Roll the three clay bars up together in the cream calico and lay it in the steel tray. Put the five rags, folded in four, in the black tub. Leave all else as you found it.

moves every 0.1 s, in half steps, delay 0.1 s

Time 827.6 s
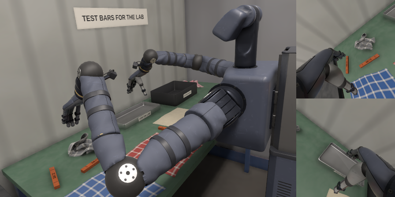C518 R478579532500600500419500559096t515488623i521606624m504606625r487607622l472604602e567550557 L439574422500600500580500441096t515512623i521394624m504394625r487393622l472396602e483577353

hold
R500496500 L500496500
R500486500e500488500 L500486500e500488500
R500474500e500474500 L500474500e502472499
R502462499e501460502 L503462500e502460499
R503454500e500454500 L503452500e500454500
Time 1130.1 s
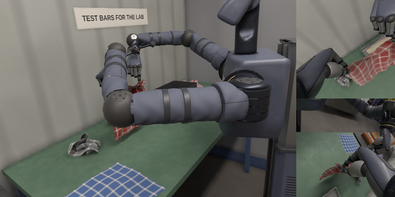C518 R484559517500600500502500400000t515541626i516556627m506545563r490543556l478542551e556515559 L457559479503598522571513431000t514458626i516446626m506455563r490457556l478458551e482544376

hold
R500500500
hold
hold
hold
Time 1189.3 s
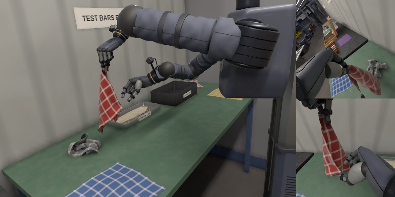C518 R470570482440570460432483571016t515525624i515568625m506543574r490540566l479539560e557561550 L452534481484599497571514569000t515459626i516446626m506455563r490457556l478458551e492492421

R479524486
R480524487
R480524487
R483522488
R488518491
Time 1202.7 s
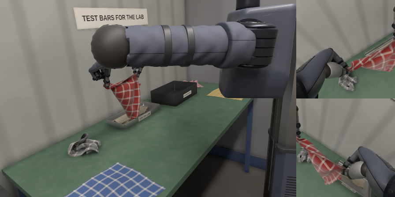C518 R481551517474595486413483547000t512537626i518548625m506545563r490543556l478542551e568530570 L452551477502596527571518432000t513458626i517446626m506455563r490457556l478458551e484505367

hold
hold
hold
hold
hold
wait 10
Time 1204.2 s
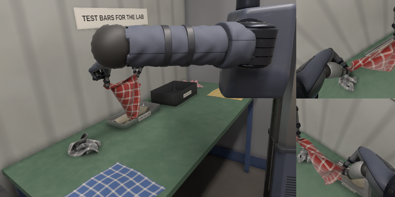C518 R481551517474595486413483547000t512537626i518548625m506545563r490543556l478542551e568530570 L452551477502596527571518432000t513458626i517446626m506455563r490457556l478458551e484505367

hold
hold
hold
hold
hold
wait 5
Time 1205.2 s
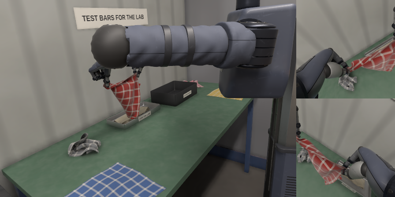C518 R481551517474595486413483547000t512537626i518548625m506545563r490543556l478542551e568530570 L452551477502596527571518432000t513458626i517446626m506455563r490457556l478458551e484505367

hold
hold
hold
hold
hold
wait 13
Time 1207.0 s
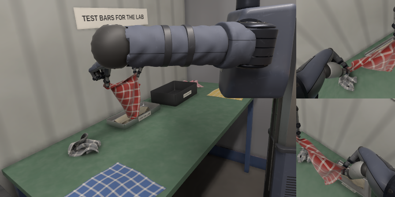C518 R481551517474595486413483547000t512537625i518548625m506545563r490543556l478542551e568530570 L452551477502596527571518432000t513458626i517446626m506455563r490457556l478458551e484505367

hold
hold
hold
hold
hold
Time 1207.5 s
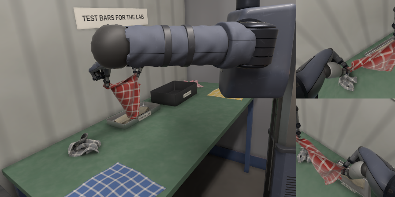C518 R481551517474595486413483547000t512537625i518548625m506545563r490543556l478542551e568530570 L452551477502596527571518432000t513458626i517446626m506455563r490457556l478458551e484505367

hold
hold
hold
hold
hold
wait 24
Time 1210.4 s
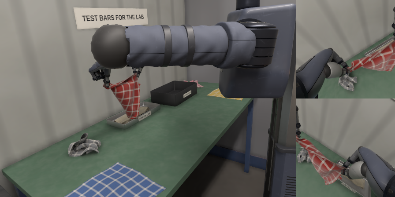C518 R481551517474595486413483547000t512537625i518548625m506545563r490543556l478542551e568530570 L452551477502596527571518432000t513458626i517446626m506455563r490457556l478458551e484505367

hold
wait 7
R496490491502500499500 L502508489504508495500
R487478480503500498500 L503518478507514490500
R482468469506500498500t505518494 L503526468510518487500
R479466466506502498500e443482478 L505530464514520485500
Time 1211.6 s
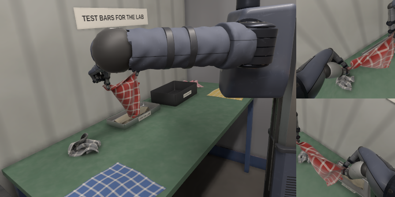C518 R479548514475596488413483546000t511537625i518548625m506545563r490543556l478542551e565530569 L453553474508595530567517428000t512458626i517446626m506455563r490457556l478458551e484507364

R479466466506502498500 L506532468514520485500
R480466467506502495500 L509532476514520485500
R480468470506500495500 L517536490514520485500
R479468468506500498500 L522542499512518483500
R480470467506502498500 L526548508511518482500
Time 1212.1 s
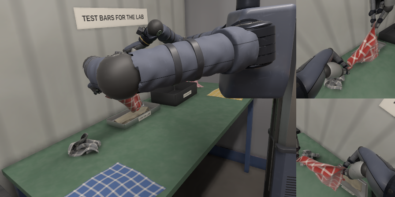C518 R474539506478597494413483546000t511537625i518548625m506545563r490543556l478542551e549525562 L456562468528588538556518419000t512458626i517446626m506455563r490457556l478458551e487519356

R482474469508502497500 L528548514510516483500
R484480475 L525540514508512487500
R490484483503500498500 L518528511506508491500t504482494
R497490492 L512514506t504490497i502509497m500500502r500501502l500501501e501510504
L504504502502502499500t503506499i499494499m500501503r500501504l501502506e500498500
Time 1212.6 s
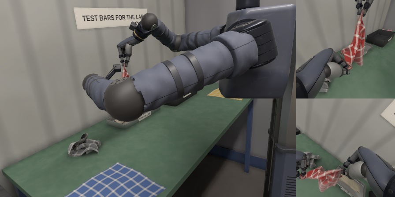C518 R470533499480598499413483546000t511537625i518548625m506545563r490543556l478542551e539521554 L463572471543581540548517414000t512459626i517446626m506455563r490457556l478458551e488533359

Lt503517499i498484500m500500508r500502508e500498500
Lt503518499i498483499m500502508r500501505l501502507
Lm500501506
Lt500505499i500496499m500501503r500500502l500500502
Lt500501500m500500502r500500502l500500501
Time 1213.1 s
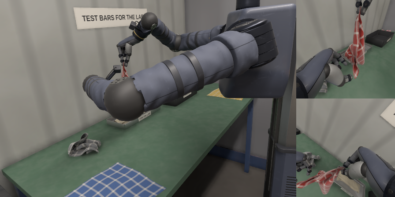C518 R470533499480598499413483546000t511537625i518548625m506545563r490543556l478542551e538520554 L463572471543580541548518414018t515477625i515429625m507457573r490459563l479461559e488532359

Lr500500502
Lr500500502
R500500500
hold
hold
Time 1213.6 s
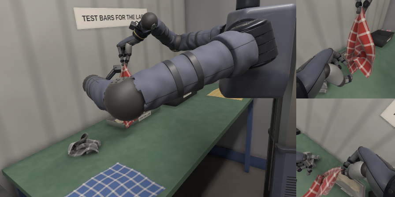C518 R470533499480598498413483546000t511537625i518548625m506545563r490543556l478542551e538520554 L463572471543580541548518414019t515477625i515429625m507457574r490460566l479461560e488532359

hold
hold
hold
L500498497
L500492490500498500500
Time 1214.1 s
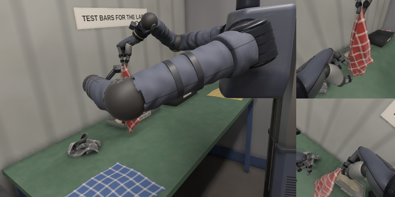C518 R470533499480598498413483546000t511537625i518548625m506545563r490543556l478542551e538520554 L463572471543580541548518414019t515477625i515429625m507457574r490460566l479461560e488532359

L497484480499494498500
L495474466499490496500
L494464455501488494500
L493458448501486494500
L493458448499486496500
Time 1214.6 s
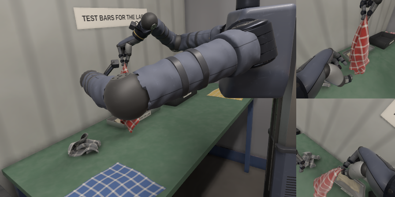C518 R470533499480598498413483546000t511537625i518548625m506545563r490543556l478542551e538520554 L461565463542579544555516418019t515477625i515429625m507457574r490460566l479461560e490529352

L493464458499488496500
L496474468499490496500
L498486484
L499496496
L500500500
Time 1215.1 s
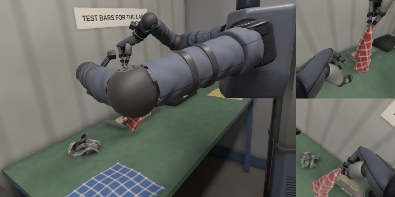C518 R470533499480598498413483546000t511537625i518548625m506545563r490543556l478542551e538520554 L460558454541578547563514423019t515477625i515429625m507457574r490460566l479461560e494524343

hold
hold
hold
hold
hold
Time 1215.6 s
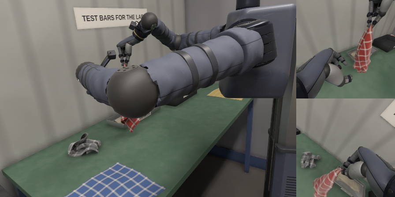C518 R470533499480598499413483546000t511537625i518548625m506545563r490543556l478542551e538520554 L460558454541578547562514423019t515477625i515429625m507457574r490460566l479461560e494524343

hold
hold
hold
hold
hold
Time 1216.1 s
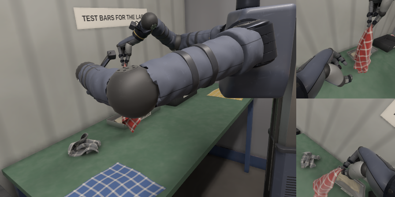C518 R470533499480598499413483546000t511537625i518548625m506545563r490543556l478542551e538520554 L460558454541578547562514423019t515477625i515429625m507457574r490460566l479461560e494524343

hold
hold
hold
hold
hold
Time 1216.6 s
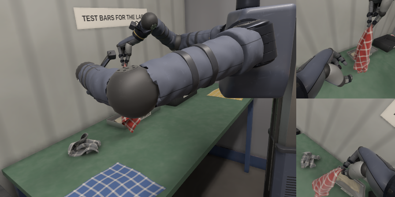C518 R470533499480598498413483546000t511537625i518548625m506545563r490543556l478542551e538520554 L460558454541578547562514423019t515477625i515429625m507457574r490460566l479461560e494524343

hold
hold
hold
hold
hold
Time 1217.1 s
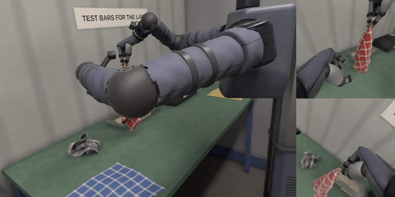C518 R470533499480598498413483546000t511537625i518547625m506545563r490543556l478542551e538520554 L460558454541578547562514423019t515477625i515429625m507457574r490460566l479461560e494524343

hold
hold
hold
hold
hold
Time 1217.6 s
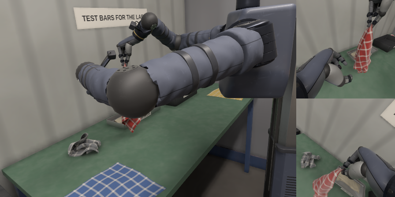C518 R470533499480598498413483546000t511537625i518547624m506545563r490543556l478542551e538520554 L460558454541578547562514423019t515477625i515429625m507457574r490460566l479461560e494524343

hold
hold
hold
hold
hold
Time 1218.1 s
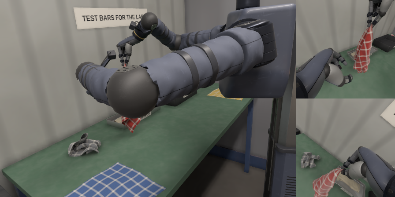C518 R470533499480598498413483546000t511537625i518547624m506545563r490543556l478542551e538520554 L460558454541578547562514423019t515477625i515429625m507457574r490460566l479461560e494524343

hold
hold
hold
hold
hold
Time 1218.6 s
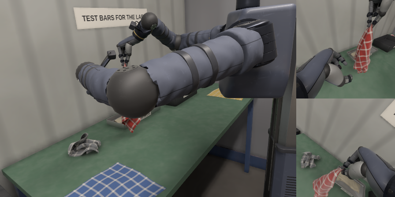C518 R470533499480598499413483546000t511537625i518547624m506545563r490543556l478542551e538520554 L460558454541578547562514423019t515477625i515429625m507457574r490460566l479461560e494524343

hold
hold
hold
hold
hold
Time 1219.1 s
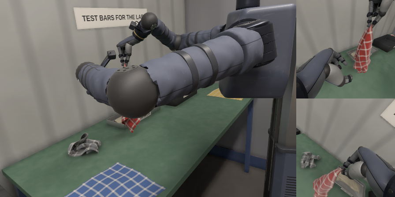C518 R470533499480598498413483546000t511537625i518547624m506545563r490543556l478542551e538520554 L460558454541578547562514423019t515477625i515429625m507457574r490460566l479461560e494524343

hold
hold
hold
hold
hold
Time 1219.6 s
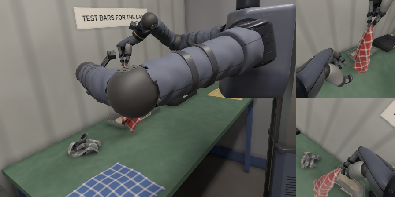C518 R470533499480598498413483546000t511537625i518547624m506545563r490543556l478542551e538520554 L460558454541578547562514423019t515477625i515429625m507457574r490460566l479461560e494524343

hold
hold
hold
hold
hold
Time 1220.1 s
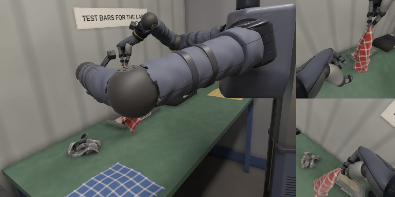C518 R470533499480598498413483546000t511537625i518547624m506545563r490543556l478542551e538520554 L460558454541578547562514423019t515477625i515429625m507457574r490460566l479461560e494524343

hold
hold
hold
hold
hold
